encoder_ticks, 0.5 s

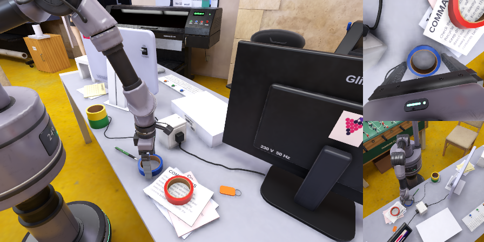R joints 17 63 97 -6 23 -3, 472 -137 22, -1 0 -100, -34 -94 0, 110. Torso joints 185. Camera 401 -647 564, 30 77 -57, 93 -36 0
2243,2767,3153,1976,2310,2017,110,185

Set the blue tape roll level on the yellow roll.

2243,2771,3152,1977,2306,2018,106,185
